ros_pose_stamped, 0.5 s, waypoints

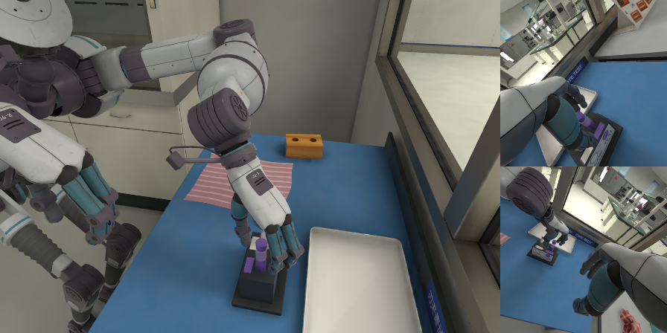R 582 -313 1107, 0 0 -100, 100 0 0, 58, tips 21 19 153, 34 98 155, 9 98 154. L 795 -147 948, 3 0 -100, -91 41 -3, 60, tips 22 -18 153, 33 -98 155, 9 -98 155. Base. Camera 913 -521 1411, -29 77 -57, 94 35 0
right_pose: {position: {x: 0.5818, y: -0.3132, z: 1.1075}, orientation: {x: -0.707, y: -0.707, z: 0.000, w: 0.000}}
right_gripper: {position: 0.0580}
right_thumb: {thumb_x: 0.0214, thumb_y: 0.0193, thumb_z: 0.1530}
right_index: {index_x: 0.0336, index_y: 0.0976, index_z: 0.1548}
right_middle: {middle_x: 0.0087, middle_y: 0.0978, middle_z: 0.1544}
left_pose: {position: {x: 0.7954, y: -0.1475, z: 0.9484}, orientation: {x: -0.543, y: 0.840, z: -0.008, w: 0.012}}
left_gripper: {position: 0.0601}
left_thumb: {thumb_x: 0.0215, thumb_y: -0.0176, thumb_z: 0.1533}
left_index: {index_x: 0.0333, index_y: -0.0981, index_z: 0.1547}
left_middle: {middle_x: 0.0090, middle_y: -0.0980, middle_z: 0.1548}
base: {forward: 0.0000, left: 0.0000, turn_left: 0.000}

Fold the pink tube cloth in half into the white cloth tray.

right_gripper: {position: 0.0602}
right_thumb: {thumb_x: 0.0213, thumb_y: 0.0172, thumb_z: 0.1531}
right_index: {index_x: 0.0338, index_y: 0.0983, index_z: 0.1549}
right_middle: {middle_x: 0.0087, middle_y: 0.0985, middle_z: 0.1546}
left_pose: {position: {x: 0.7953, y: -0.1470, z: 0.9769}, orientation: {x: -0.543, y: 0.840, z: -0.008, w: 0.012}}
left_gripper: {position: 0.0605}
left_thumb: {thumb_x: 0.0216, thumb_y: -0.0171, thumb_z: 0.1534}
left_index: {index_x: 0.0330, index_y: -0.0981, index_z: 0.1548}
left_middle: {middle_x: 0.0091, middle_y: -0.0982, middle_z: 0.1548}
